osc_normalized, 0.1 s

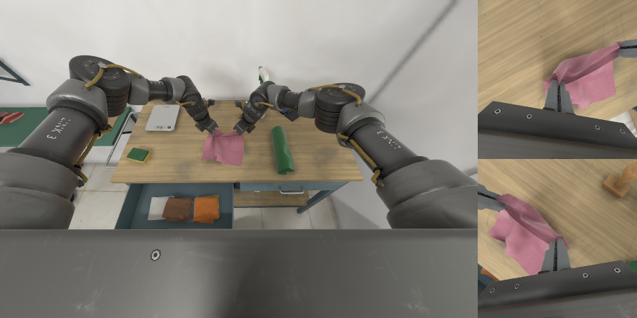R 655 -5 948, 25 28 -93, 75 -66 0, 3. L 653 137 949, 17 -16 -97, -65 -76 1, 3. Base. Head 0 59. Camera 118 0 1573, 52 0 -86, 0 -100 0

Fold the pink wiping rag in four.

[0.023, -0.001, -0.021, 0.000, 0.000, 0.000, 0.90, 0.030, 0.000, -0.017, -0.014, -0.018, -0.008, 1.00, 0.000, 0.000, 0.000, 0.000, 0.000]
